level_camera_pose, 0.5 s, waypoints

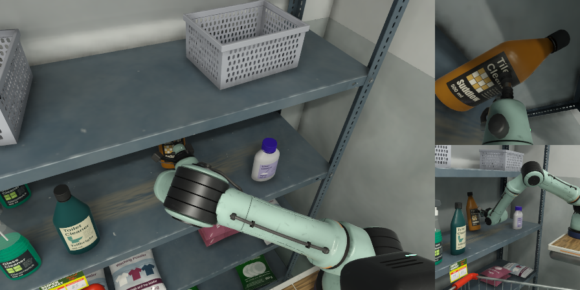R -111 754 829, -39 0 92, 18 -98 8, 0. Camera 1810, 3 69 73, 100 -5 0
R472689457461500592518402508000

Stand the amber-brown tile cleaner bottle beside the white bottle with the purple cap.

R508687433450499586518402509000
